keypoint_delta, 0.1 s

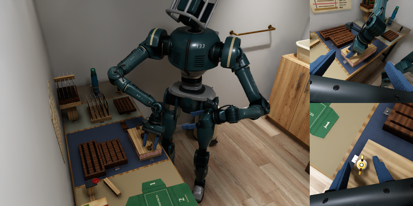R -35 905 970, -23 87 -43, -90 -1 45, 50. L 157 716 942, -82 42 38, 44 5 89, 110. Base. Camera 980, 0 55 84, 100 1 0

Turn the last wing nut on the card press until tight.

R493492485513515527513515527 L500500500 B500500500
